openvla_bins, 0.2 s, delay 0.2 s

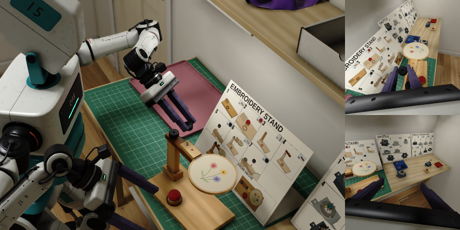R -55 234 1153, 76 52 39, -6 65 -76, 128. L 49 28 1500, 63 77 13, -55 56 -62, 31. Base. Camera 1275, 0 -76 -65

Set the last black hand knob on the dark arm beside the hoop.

128 128 128 128 128 128 255 126 135 122 128 125 125 0 128 128 128
